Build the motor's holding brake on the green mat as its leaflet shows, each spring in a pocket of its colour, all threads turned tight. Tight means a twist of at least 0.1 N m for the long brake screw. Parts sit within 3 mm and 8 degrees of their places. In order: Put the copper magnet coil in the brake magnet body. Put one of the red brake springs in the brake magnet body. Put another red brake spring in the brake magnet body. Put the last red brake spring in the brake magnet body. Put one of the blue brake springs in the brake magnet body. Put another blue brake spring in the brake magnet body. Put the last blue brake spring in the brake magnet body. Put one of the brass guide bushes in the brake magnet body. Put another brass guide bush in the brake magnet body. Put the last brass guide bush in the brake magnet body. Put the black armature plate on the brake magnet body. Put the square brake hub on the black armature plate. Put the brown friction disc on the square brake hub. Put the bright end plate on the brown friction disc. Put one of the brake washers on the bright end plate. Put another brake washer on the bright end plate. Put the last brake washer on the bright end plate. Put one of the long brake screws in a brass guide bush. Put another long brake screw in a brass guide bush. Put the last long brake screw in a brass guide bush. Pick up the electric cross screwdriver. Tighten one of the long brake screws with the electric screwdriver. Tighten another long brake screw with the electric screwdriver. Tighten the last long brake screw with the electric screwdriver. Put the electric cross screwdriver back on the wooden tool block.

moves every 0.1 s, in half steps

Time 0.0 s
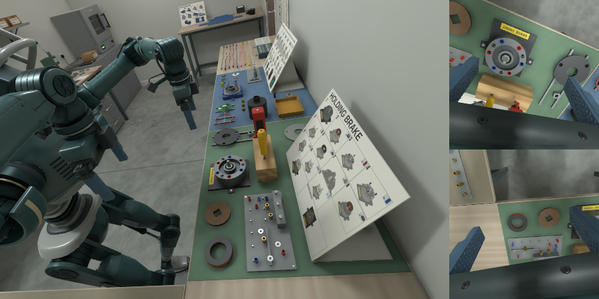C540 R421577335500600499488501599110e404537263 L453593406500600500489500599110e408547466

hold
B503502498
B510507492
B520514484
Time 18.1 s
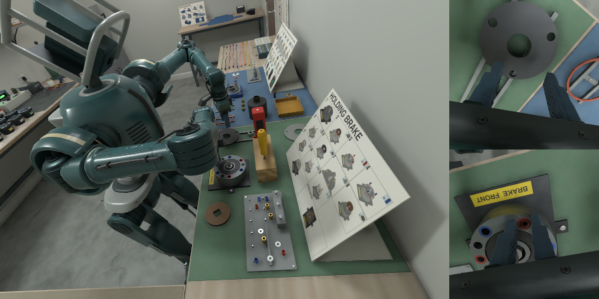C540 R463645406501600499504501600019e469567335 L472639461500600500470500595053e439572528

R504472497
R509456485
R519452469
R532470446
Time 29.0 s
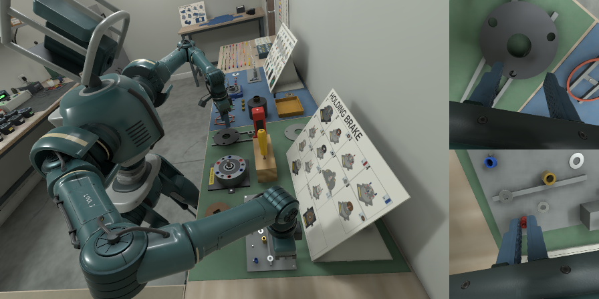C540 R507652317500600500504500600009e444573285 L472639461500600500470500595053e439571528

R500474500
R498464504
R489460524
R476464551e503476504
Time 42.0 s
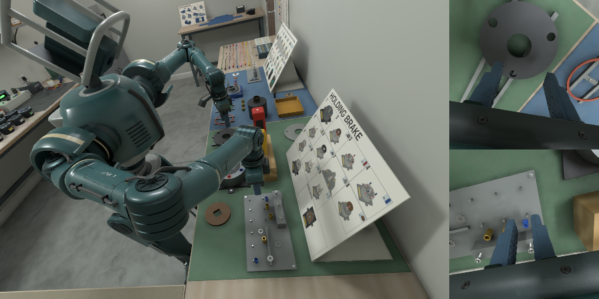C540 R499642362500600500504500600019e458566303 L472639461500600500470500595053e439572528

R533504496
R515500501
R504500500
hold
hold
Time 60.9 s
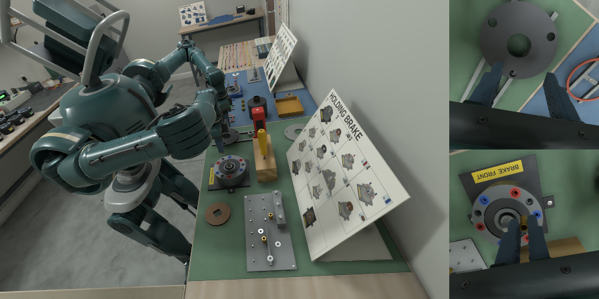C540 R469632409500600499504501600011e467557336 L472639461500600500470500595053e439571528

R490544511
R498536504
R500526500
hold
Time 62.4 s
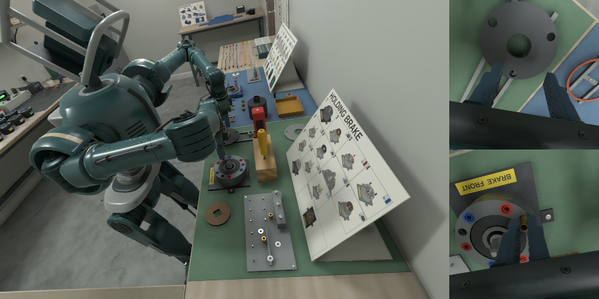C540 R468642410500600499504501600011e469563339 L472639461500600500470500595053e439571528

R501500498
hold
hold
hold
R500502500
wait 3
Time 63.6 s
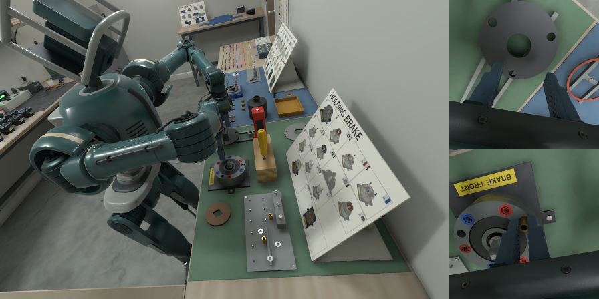C540 R468644410500600499504501600011e469564340 L472639461500600500470500595053e439571528

hold
hold
hold
R500498500
R500486500
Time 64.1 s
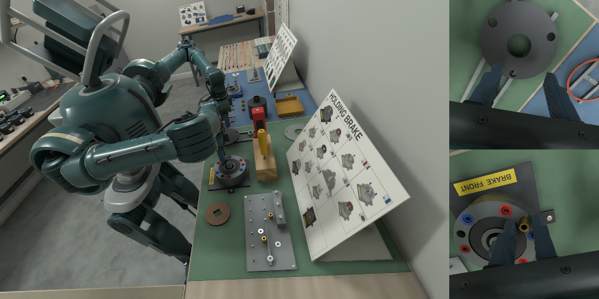C540 R468644410500600499504501600021e469564340 L472639461500600500470500595053e439571528

R502470496
R511460481
R520458463
R533476438
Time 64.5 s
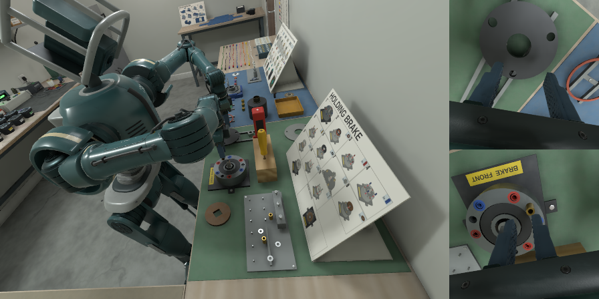C540 R471636406500600499504501600021e468560334 L472639461500600500470500595053e439571528

R544500417
R549512406
R550514404
R551512407500500500500e474506428
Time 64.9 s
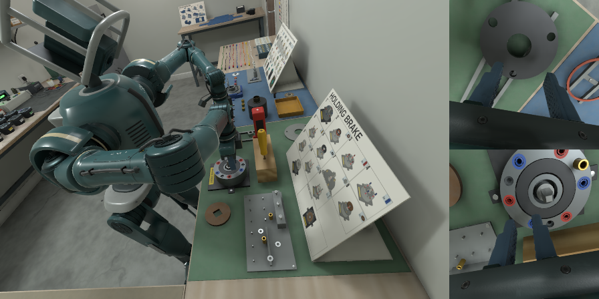C540 R481637387500600499504501600021e464561317 L472639461500600500470500595053e439571528

R551514407e472504434
R551514405e471506440
R551512405e472510447
R551512405e469510448
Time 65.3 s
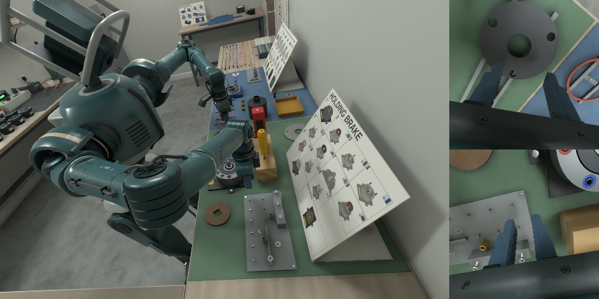C540 R491640369500600500504500600021e458562304 L472639461500600500470500595053e439571528

R550512408e475514459
R543512418e478510467
R536510433
R526506455
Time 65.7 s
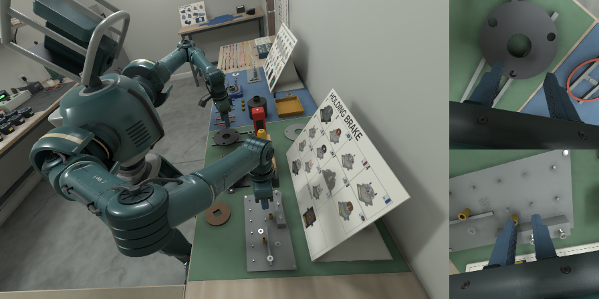C540 R502642348499600500504500600021e453565296 L472639461500600500470500595053e439571528

R515502474
R506500487
hold
hold
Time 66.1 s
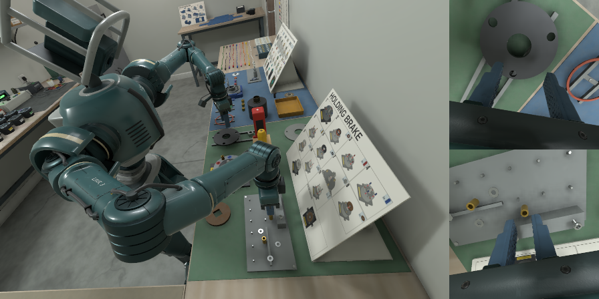C540 R504643345499600500504500600021e452565295 L472639461500600500470500595053e439571528

hold
R502512501
R500524500
R499536502498500499500
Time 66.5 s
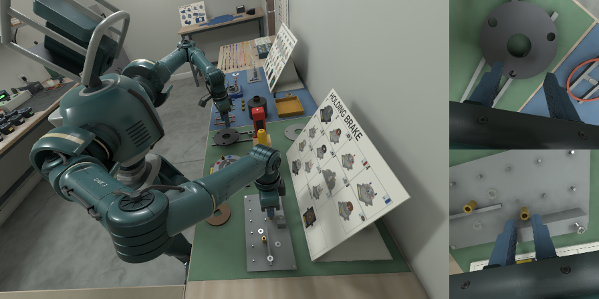C540 R504646345500600499504501600021e453567295 L472639461500600500470500595053e439571528

R499542502
R500536500
R501524498
R500510500
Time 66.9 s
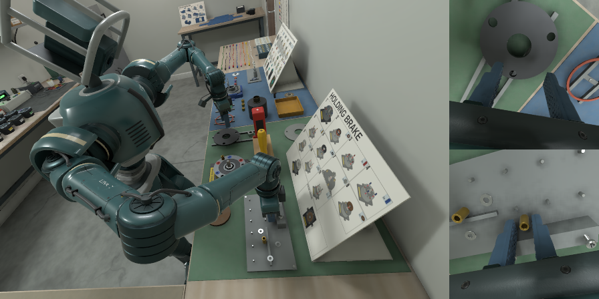C540 R504653345500600499504501600021e454570296 L472639461500600500470500595053e439571528

hold
hold
R500500500500500500479
hold
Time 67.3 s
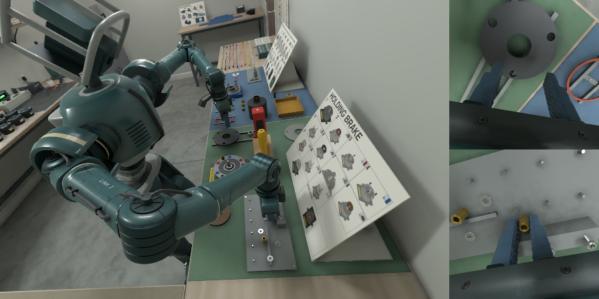C540 R504653345500600499504501600012e454570297 L472639461500600500470500595053e439571528

hold
hold
R500496500
R500492500
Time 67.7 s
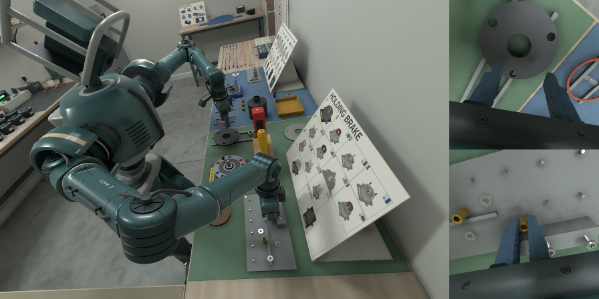C540 R504652345500600499504501600011e454570297 L472639461500600500470500595053e439571528

R500480500
R500468500
R494460513
R484456534
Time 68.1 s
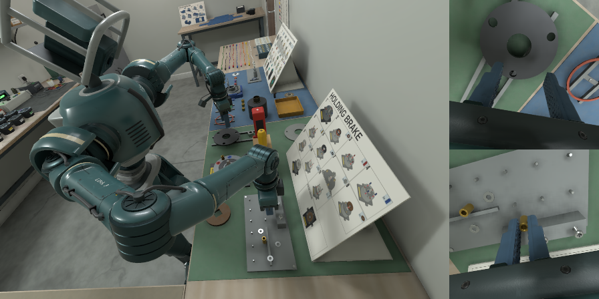C540 R503645347500600499504501600011e453567296 L472639461500600500470500595053e439571528

R471460562e509468518
R461470583
R453478595
R454480598
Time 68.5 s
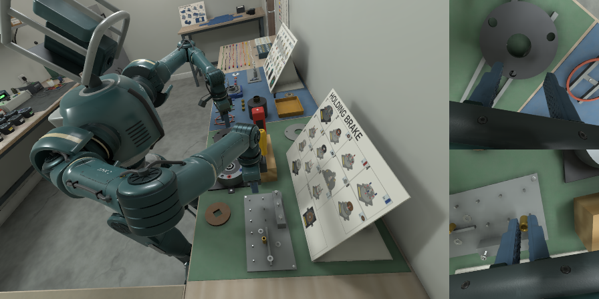C540 R494639365500600498504502600011e457562302 L472639461500600500470500595053e439571528

R456482599
R459482600502500501500
R473482600
R492482598e529490580
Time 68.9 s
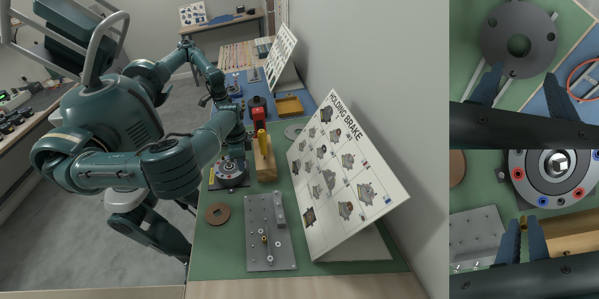C540 R487635387500600499504501600011e463560316 L472639461500600500470500595053e439571528

R502496585
R506516562501500498500
R503530535
R503528512
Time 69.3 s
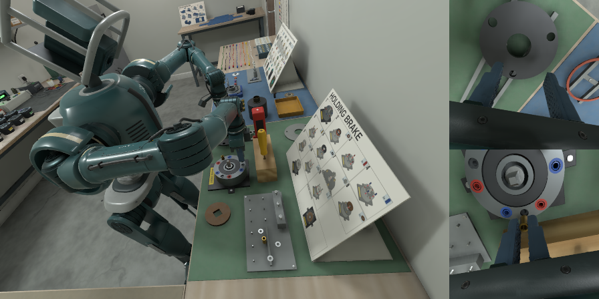C540 R487638398501600499504501600011e467562329 L472639461500600500470500595053e439571528

R501520503
hold
hold
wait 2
R499506497
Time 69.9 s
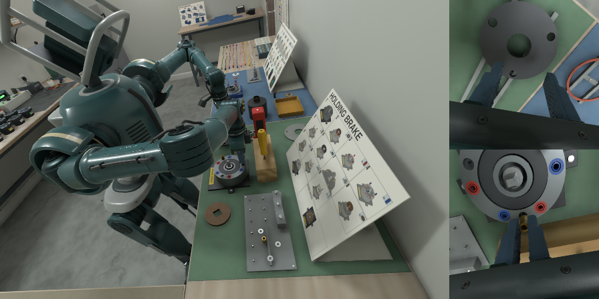C540 R487640398501600499504501600011e468563330 L472639461500600500470500595053e439571528

R499512497
R498512499
R500510500
hold
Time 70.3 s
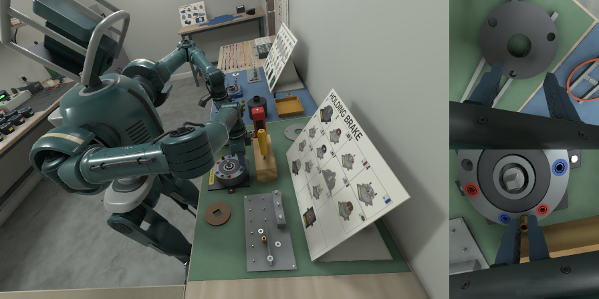C540 R487643398501600499504501600011e468564329 L472639461500600500470500595053e439571528

hold
hold
R500504500
R500506500
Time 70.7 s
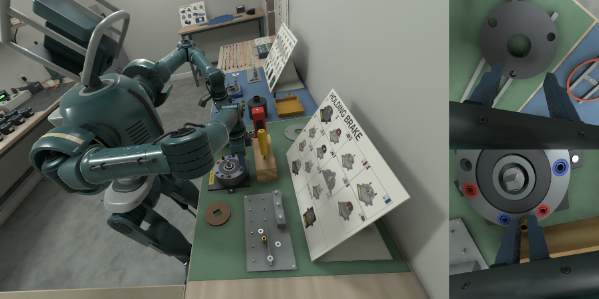C540 R487643398501600499504501600011e468565330 L472639461500600500470500595053e439571528

R500506500
R500502500500500500510
hold
R500500500
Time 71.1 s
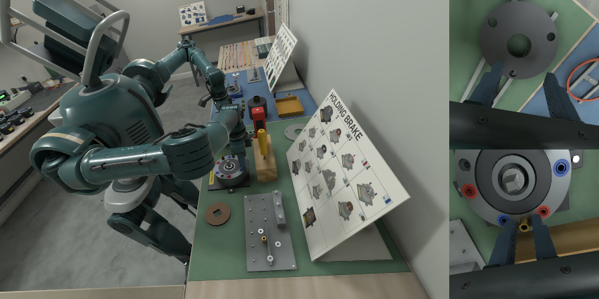C540 R487644398501600499504501600021e468565330 L472639461500600500470500595053e439571528

hold
R500498500
R500486500
R495476496
R481476475
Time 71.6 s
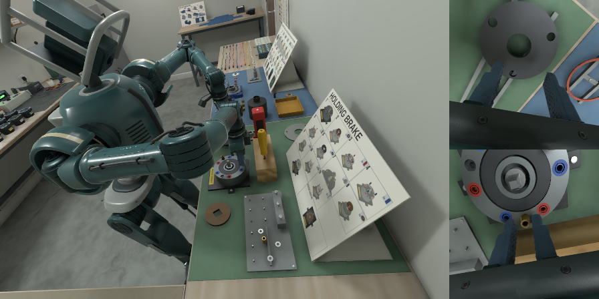C540 R486641397501600499504501600021e467564329 L472639461500600500470500595053e439571528

R468484452
R482494425
R503502409
R518506400e465496419
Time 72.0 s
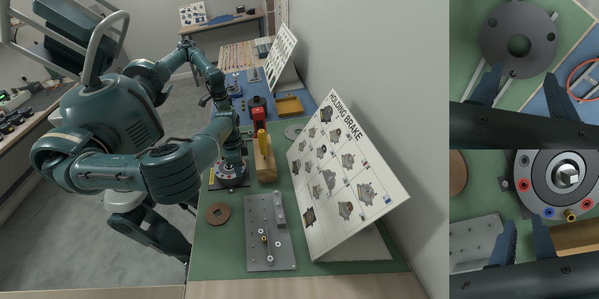C540 R485640380501600499504501600021e463561314 L472639461500600500470500595053e439571528

R522506397e462500422
R522506397e459504428
R519508398501500503500e456504433
R522506397e453504436
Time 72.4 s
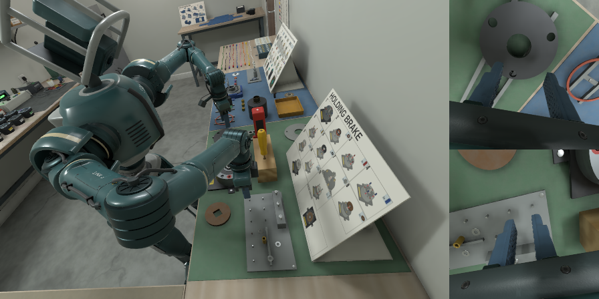C540 R489641358500600500504500600021e454562298 L472639461500600500470500595053e439571528

R522504397500500500500e455504446
R521506399
R522506402
R518506415
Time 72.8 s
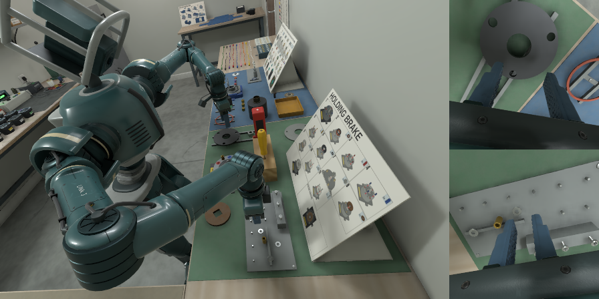C540 R494642336500600500504500600021e444563287 L472639461500600500470500595053e439571528

R515506432
R511504452
R507502470
R501500487
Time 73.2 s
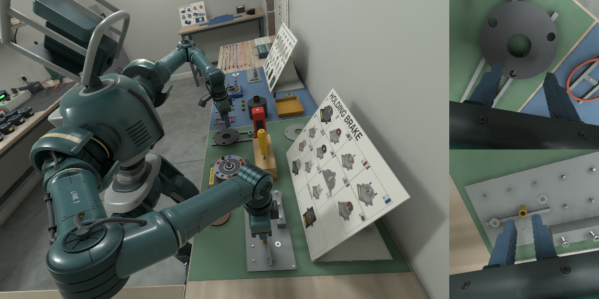C540 R496643327500600500504500600021e440565283 L472639461500600500470500595053e439571528

hold
hold
R502500501
hold
R500510500
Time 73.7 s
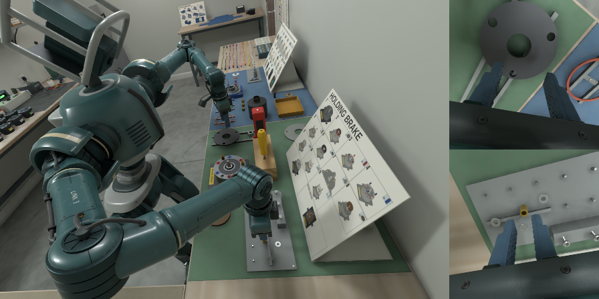C540 R496643327500600500504500600021e440565283 L472639461500600500470500595053e439571528

R500522500498500499500
R500536500
R500544500
R500536500
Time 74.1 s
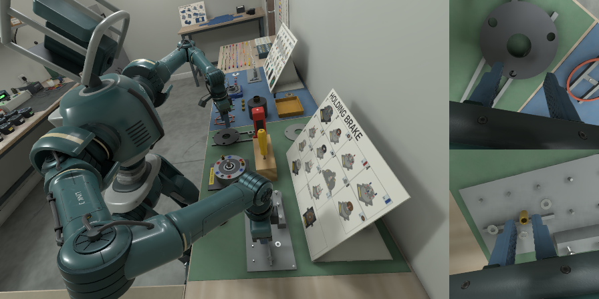C540 R496650327500600499504501600021e441568283 L472639461500600500470500595053e439571528

R500522500e506502505
R500510500
hold
hold
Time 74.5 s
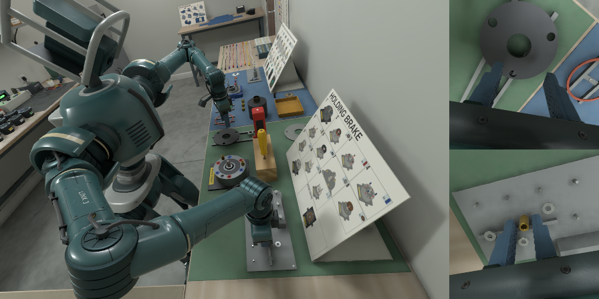C540 R496653327500600499504501600021e442568284 L472639461500600500470500595053e439571528

R498500499500500500479
hold
hold
hold
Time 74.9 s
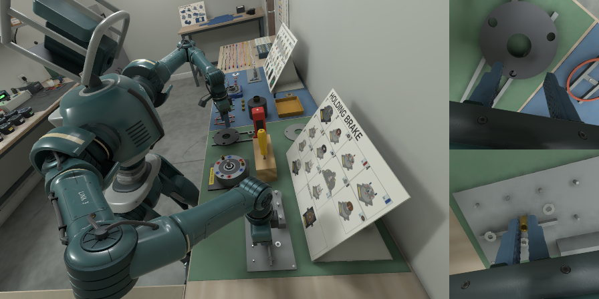C540 R496653327500600499504501600011e442568284 L472639461500600500470500595053e439571528

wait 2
R502496501
R502492501
R500480500
R498468499
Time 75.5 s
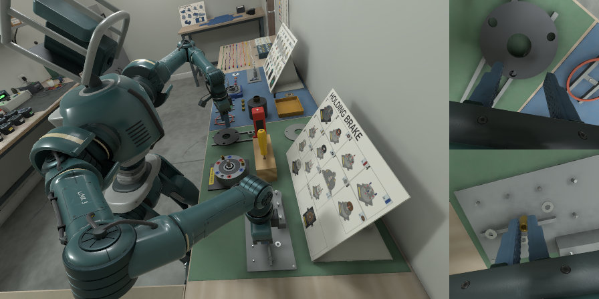C540 R496651327500600499504501600010e442567284 L472639461500600500470500595053e439571528

R494460513
R485458537
R471466562
R462476581
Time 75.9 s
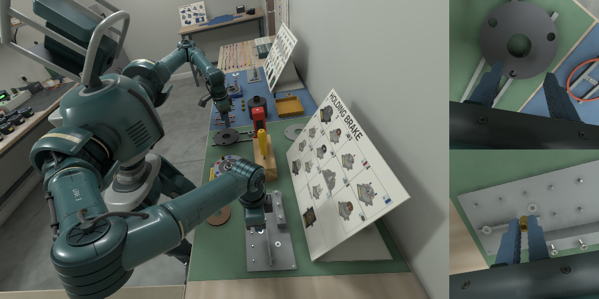C540 R494643332501600499504501600010e442563284 L472639461500600500470500595053e439571528

R457482592
R457484597e536482537
R457486597e540482546
R456486594e540486547
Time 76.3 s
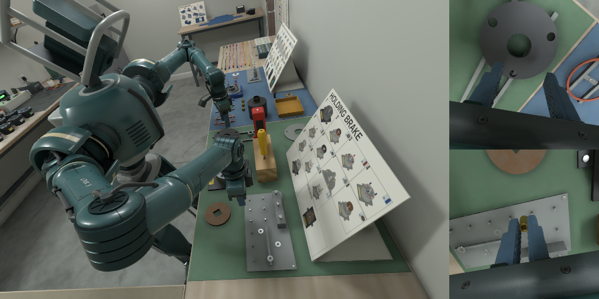C540 R485639352501600498504502600010e449560292 L472639461500600500470500595053e439571528

R456484594e540486552
R456484594501500503500
R457486592
R459488587
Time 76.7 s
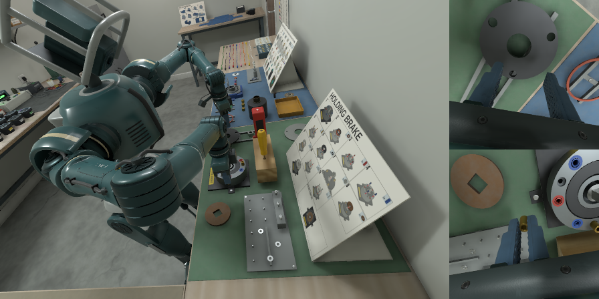C540 R473636375500600498504502600010e458557306 L472639461500600500470500595053e439571528

R465498574
R474516554
R486526531
R494526513
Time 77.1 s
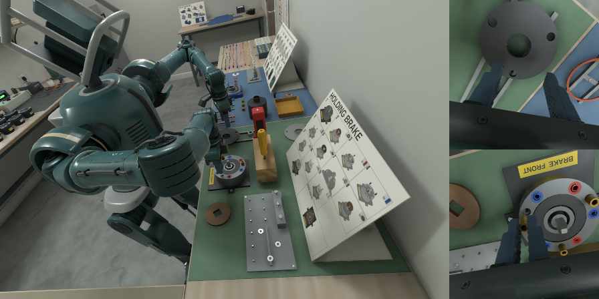C540 R468638387500600499504501600010e463559317 L472639461500600500470500595053e439571528

R498518504
hold
hold
hold
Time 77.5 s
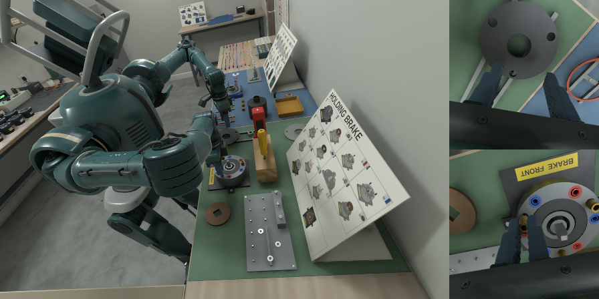C540 R467640388500600499504501600010e464560317 L472639461500600500470500595053e439571528

R502506501
R502514501
R502514501
R500510500
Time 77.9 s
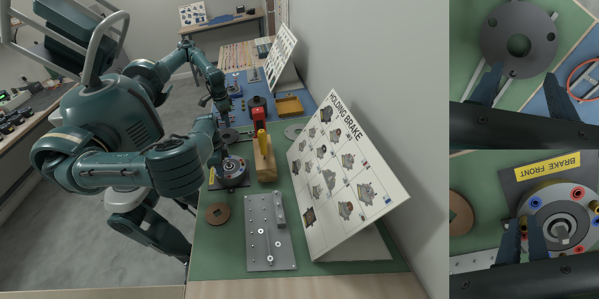C540 R468643388500600499504501600010e464562318 L472639461500600500470500595053e439571528

R500506500e500494500
hold
hold
hold
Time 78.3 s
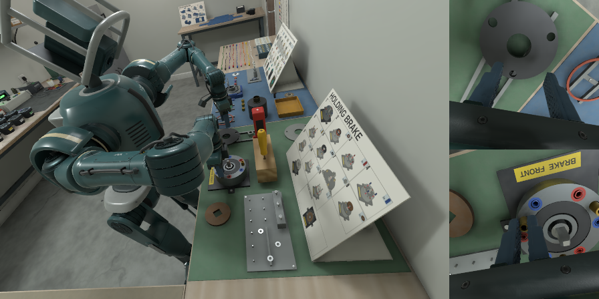C540 R468643388500600499504501600010e464561318 L472639461500600500470500595053e439571528

R500502500 L500510487
R500506500 L500520471
L502534453
R500504500 L501546441
